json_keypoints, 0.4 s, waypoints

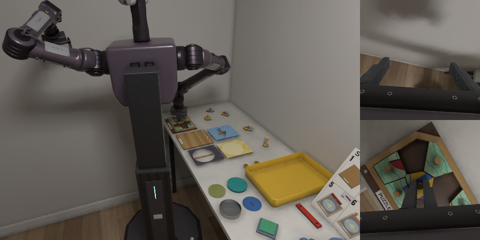R 431 -169 851, 36 -7 -93, -20 -98 0, 11. L 335 482 1377, 54 15 -83, 37 -92 8, 110. Base. Camera -1051 -100 1668, 87 -4 -48, -7 -100 -4
{"right": {"points": [388.2, -160.5, 962.9, 434.2, -153.8, 851.2, 428.0, -183.9, 851.1]}, "left": {"points": [270.2, 464.5, 1477.1, 358.9, 422.3, 1382.4, 310.4, 542.5, 1372.5]}, "base": [0.0, 0.0, 0.000]}

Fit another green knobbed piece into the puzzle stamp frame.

{"right": {"points": [388.7, -159.8, 962.3, 435.7, -147.9, 850.6, 427.4, -188.7, 850.5]}, "left": {"points": [270.4, 464.7, 1476.9, 359.0, 422.5, 1382.2, 310.5, 542.7, 1372.4]}, "base": [-0.1, -0.2, 0.000]}
